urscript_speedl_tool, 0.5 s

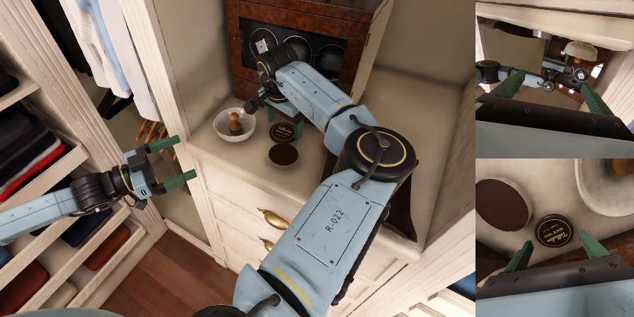R 89 537 555, 14 98 11, -66 1 75, 89. L -166 487 419, 90 0 43, -43 -1 90, 110. Camera 569, -6 77 64, 100 7 0

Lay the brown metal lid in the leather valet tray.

speedl(in_tool([0.005, 0.000, 0.029, 0.00, 0.00, 0.00]), a=5) # right
rq_move(49) # right
speedl(in_tool([0.000, 0.000, 0.000, 0.00, 0.00, 0.00]), a=5) # left
rq_move(1) # left
